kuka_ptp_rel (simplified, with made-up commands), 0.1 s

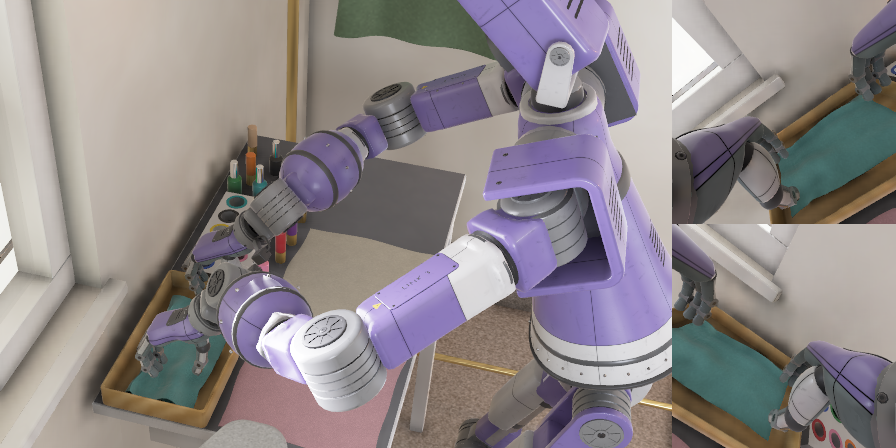R joints 75 13 -82 81 24 -73 75, 541 36 72, 0 0 -100, 100 0 0, 43, tips 15 20 124, 21 77 125, 4 79 125, -12 79 122. L joints 83 50 -94 96 35 -51 69, 539 211 72, -1 0 -100, -100 0 1, 44, tips 15 -18 124, 21 -77 125, 4 -78 125, -13 -78 122. Torso joints 495. Base. Camera 66 1254 1281, 17 -76 -63, -97 -25 4

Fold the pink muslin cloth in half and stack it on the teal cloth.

R: PTP_REL {A1 0.64, A2 0.52, A3 -0.72, A4 1.19, A5 0.57, A6 -0.48, A7 0.78}
R: GRIP(47.3)
R: SET_index({index_x -1.0, index_y -0.4, index_z -0.2})
L: PTP_REL {A1 0.25, A2 0.40, A3 0.10, A4 0.81, A5 0.20, A6 -0.50, A7 -0.01}
L: GRIP(46.2)
